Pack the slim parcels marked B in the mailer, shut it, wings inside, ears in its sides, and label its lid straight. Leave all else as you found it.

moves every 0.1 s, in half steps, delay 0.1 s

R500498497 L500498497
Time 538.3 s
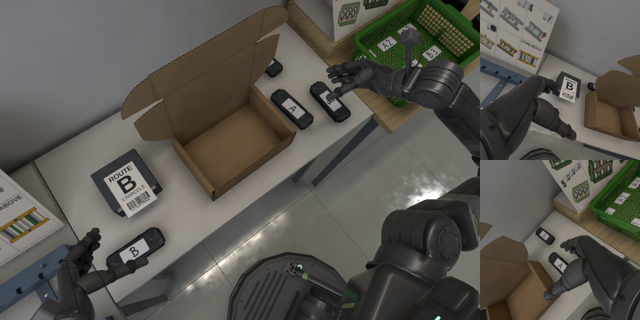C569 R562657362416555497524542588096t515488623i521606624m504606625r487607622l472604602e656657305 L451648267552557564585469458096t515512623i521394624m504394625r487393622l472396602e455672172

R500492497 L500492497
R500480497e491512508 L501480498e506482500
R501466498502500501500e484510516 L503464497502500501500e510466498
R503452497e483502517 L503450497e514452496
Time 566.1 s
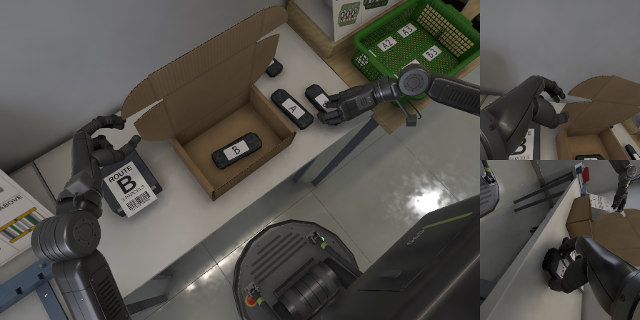C569 R575697366464584540420494440055t514510624i523581625m506579626r490540566l478539559e675640327 L452641321558548566572509431029t515475625i524431625m506431625r491460566l479461560e469654207

Rt504544487i499477496m499478493
R502502501r500500497l501500497
R498490499500498497500t503538489i499479496m500476493r500500497
R492476497501494498500t502533491i500481496m500480494r500500497l500500498
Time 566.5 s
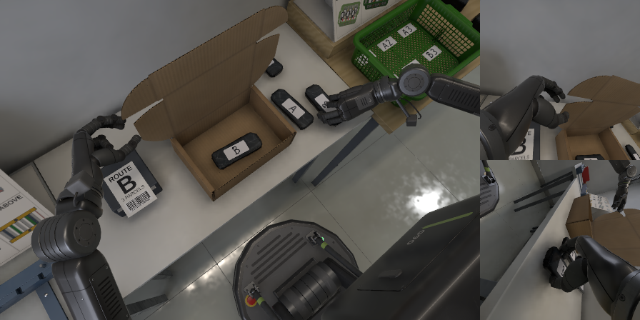C569 R575697366464584540420494440048t515516624i523579625m505578625r490540563l479540557e675640327 L452641321558548566572509431029t515475625i524431625m506431625r491460566l479461560e469654207

R482462494500490500500t501528493i499485497m500483495r500500497l500500498
R476456492500490500500t501521496i499490498m500487497r500500497l500500498
R474462491500492500500t500515498i499493499m500490498l500501498
R480472493500494500500t500511499i500496500m500492499r500501498l500501498
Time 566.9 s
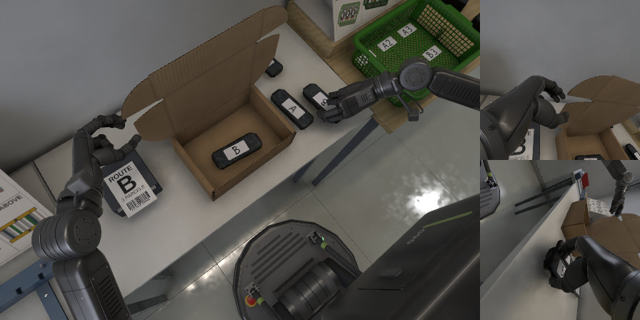C569 R572691365462585538423494436048t515514624i523577625m506577625r490540559l479540554e674639329 L452641321558548566572509431029t515475625i524431625m506431625r491460566l479461560e469654207

R488486496t500509499i500497500m500493499l500501498
Rt500511499i500496500m500492498
R498498499t501515498i499494499m500490497r499501499l500501499
Rt501519497i499492499m499488497
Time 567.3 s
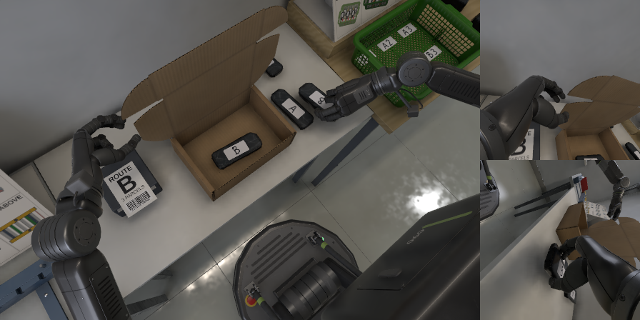C569 R570688364461585537425494434049t515513624i524578625m507577626r491541557l478541552e673639331 L452641321558548566572509431029t515475625i524431625m506431625r491460566l479461560e469654207

Rt501521497i499492499r500501499
R488486493500502500500r500502499
R469468484500504500500
R443448472502512501500t501520497
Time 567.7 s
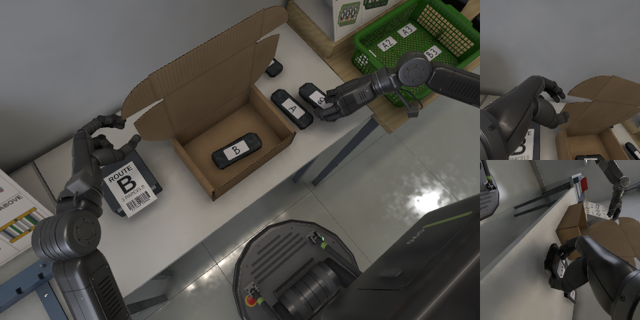C569 R569687364461585537425494434048t515513624i523577625m506576626r490542556l478542551e672639331 L452641321558548566572509431029t515475625i524431625m506431625r491460566l479461560e469654207

R425436463502522501500
R416436459502532501500
R414444457500538500500e416578504
R416460459499540502500t500519497m500489497e395592493
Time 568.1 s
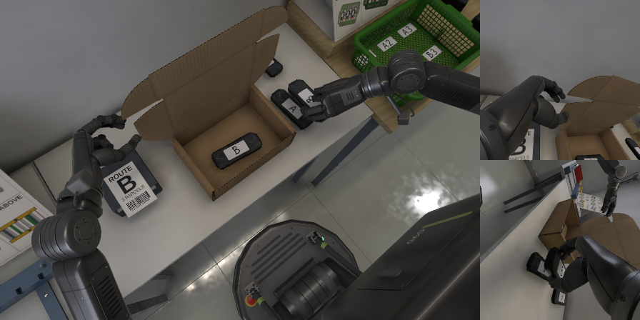C569 R556676358467584542417495445048t515514624i523577625m506576626r490543556l478542551e665644334 L452641321558548566572509431029t515475625i524431625m506431625r491460566l479461560e469654207

R416474459502542501500e381594482
R419488458502542501500e373586472
R423494459503542500500
R427498460503542500500
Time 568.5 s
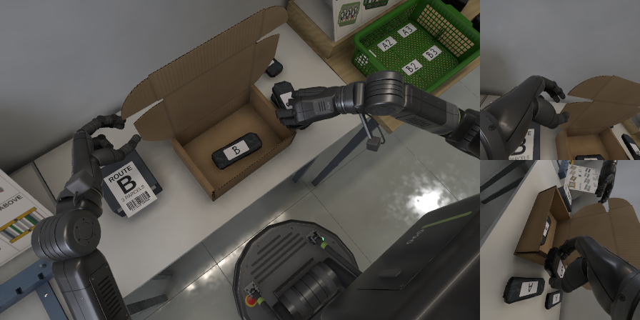C569 R540671350479584550405494470048t515513624i523577625m506576626r490543556l478542551e642662331 L452641321558548566572508431029t515475625i524431625m506431625r491460566l479461560e469654207

R428498463503542500500
R429500464502542501500
R434502465501540498500e387520457
R437506467501540498500e399504474
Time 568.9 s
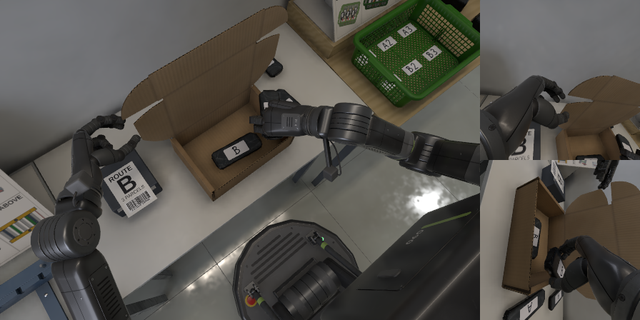C569 R526671342495584554400495498048t515513624i523577625m506576626r490543556l478542551e617672322 L451641321558548566572508431029t515475625i524431625m506431625r491460566l479461560e469654207

R440508470503540500500e408496475
R444514475502542501500e417498464
R450522477500542503500e422498454
R455530481499540502500e434492468
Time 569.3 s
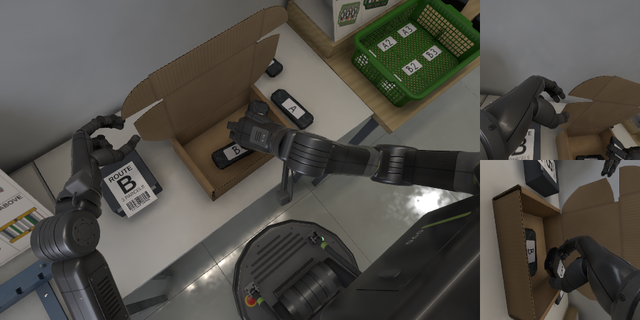C569 R514673336510583554404495526048t515513624i523577625m506576626r490543556l478542551e598673316 L451641321558548566572508431029t515475625i524431625m506431625r491460566l479461560e469654207

R458534483499540502500e438482488
R464536488499540502500e442476501
R467540490499538502500e446476499
R474542491499530502500e457480497
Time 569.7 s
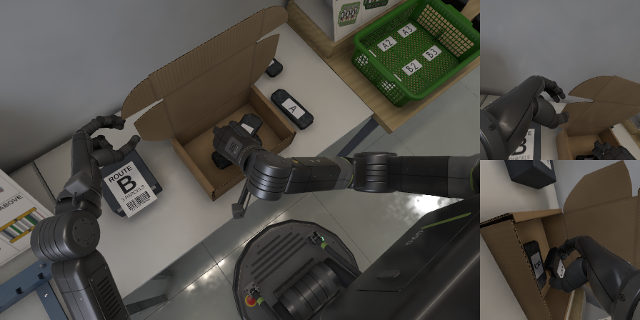C569 R506680332524584548415495552048t515513624i523577625m506576626r490543556l478542551e585670312 L451641321558548566572508431029t515475625i524431625m506431625r491460566l479461560e469654207

R480544493499524502500e469482501
R491542496499514502500e483486509
R496536499499508502500t500517498i499493499m500490497e492488517
R502522501t500507500i500497500m500495499e498492516
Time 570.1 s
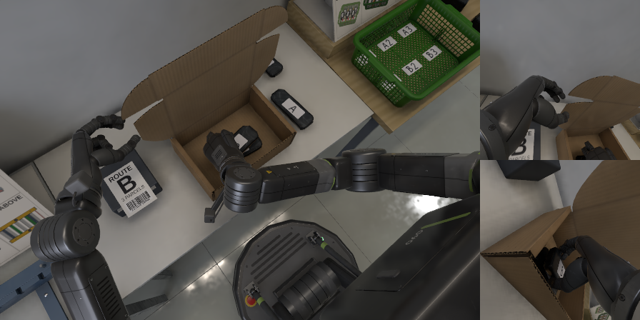C569 R501689330532584543426494567048t515513624i523577625m506576626r490543556l478542551e579666312 L451641321558548566572508431029t515475625i524431625m506431625r491460566l479461560e469654207

Rt500499500i500501500m500501500
R503500500
Rt500499500i500502500m500502500
Rt500499500i500502500m500502500
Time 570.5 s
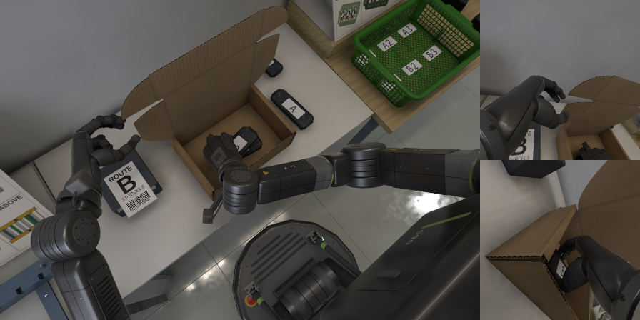C569 R501692330532585542426494567052t515511625i523579625m506578625r490543556l478542551e579665315 L451641321558548566572508431029t515475625i524431625m506431625r491460566l479461560e469654207

Rt500497500i500504500m500504500
Rt500493500i500509500m500511500r500498504l501498502
Rt500495500m500509500r500499504l500499503
Rm500505500r500498507l500498506
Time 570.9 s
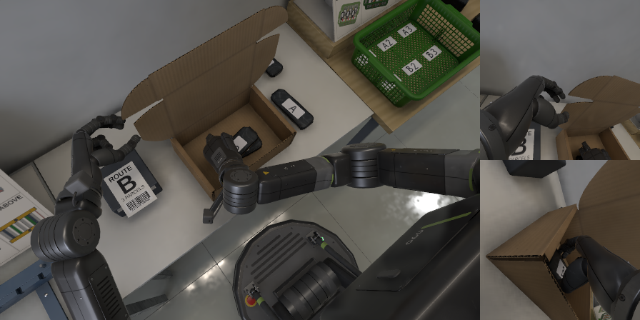C569 R501692330532585542426494567061t515508625i524584626m506584626r490542557l478541552e579665315 L451641321558548566572508431029t515475625i524431625m506431625r491460566l479461560e469654207

Ri500501500
Rr500500503l500500503
Rr500500502l501500502
Rr500500502
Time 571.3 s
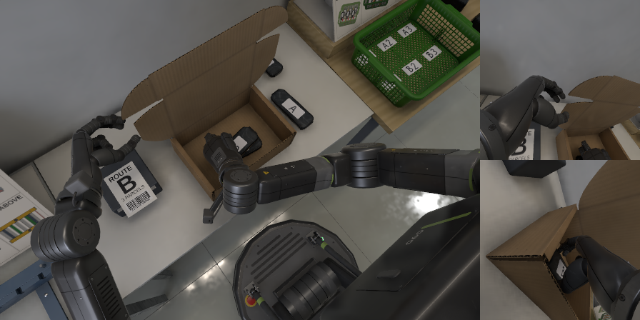C569 R501692330532585542426494567069t515505625i524588626m506589625r490541564l479539558e579665315 L451641321558548566572508431029t515475625i524431625m506431625r491460566l479461560e469654207

hold
Rr500500501l500500501
hold
hold
R503496500
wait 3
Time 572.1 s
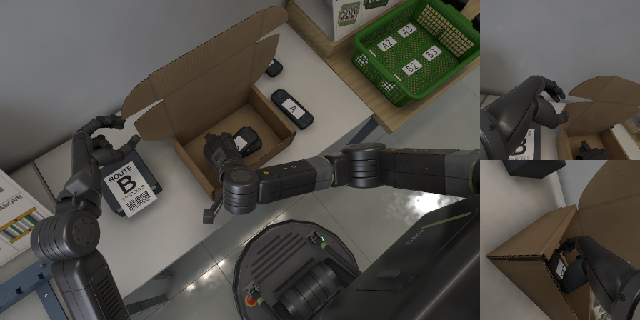C569 R501691330532585542426494567069t515505625i524588626m506589626r490540566l479539560e579665315 L451641321558548566572508431029t515475625i524431625m506431625r491460566l479461560e469654207

R506476505496500505500e501492518
R511454508490500510500e505486536
R518448513484502518500e519492537
R524458518477502523500
